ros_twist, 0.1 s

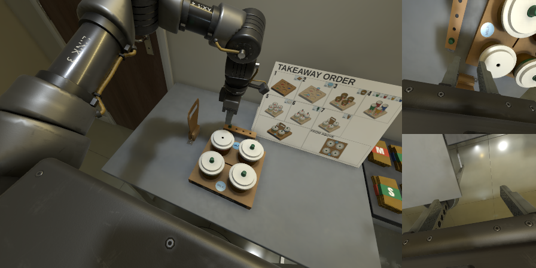R 339 -506 1060, 0 0 -100, 0 -100 0, 110. L 537 91 943, -1 0 -100, -100 -8 1, 33. Base. Head 23 53. Camera 119 29 1380, 56 24 -80, 39 -92 0

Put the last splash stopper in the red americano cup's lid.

right_twist: {linear: {x: 0.000, y: 0.000, z: 0.000}, angular: {x: 0.00, y: 0.00, z: 0.00}}
right_gripper: {position: 0.110}
left_twist: {linear: {x: 0.102, y: -0.002, z: -0.132}, angular: {x: 0.00, y: 0.00, z: 0.00}}
left_gripper: {position: 0.033}
cmd_vel: {linear: {x: 0.000, y: 0.000}, angular: {z: 0.00}}
head: {pan: 0.00, tilt: 0.00}
